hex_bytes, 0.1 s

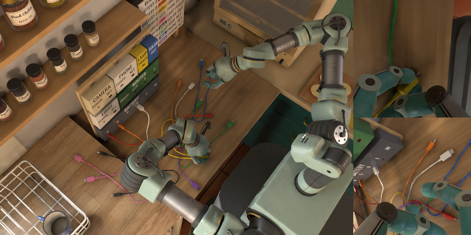R 143 1144 756, -63 76 16, 74 65 -19, 32, tips 0 28 102, 19 11 146, -19 11 147. L 151 1318 490, 42 91 -6, 90 -42 -10, 19, tips 0 -29 101, 8 0 143, -15 -4 146. Base. Camera 1333, 2 89 45, 100 -2 0

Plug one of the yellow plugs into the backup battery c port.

800800800800800800C718008008008008008008008008007F98177E3800800800F93800800800800800800800800800800800800
